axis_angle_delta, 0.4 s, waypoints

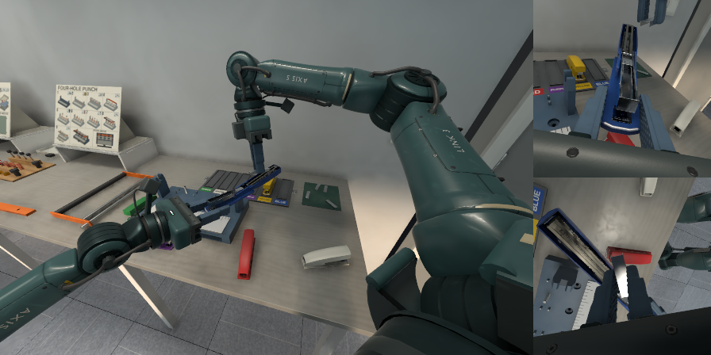R 450 -216 1119, -23 -1 -97, -96 16 22, 12. L 440 -103 1048, 25 -95 -20, -97 -25 0, 34. Base. Camera 107 -44 1342, 72 -41 -55, -49 -87 0

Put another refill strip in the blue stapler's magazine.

right position: -0.7 8.9 -1.6; rotation: 0.27 0.10 0.96 21.7; gripper: 0.7
left position: 0.0 0.0 0.0; rotation: -0.98 -0.18 -0.01 0.3; gripper: 2.0
base: 0.0 0.0 0.0
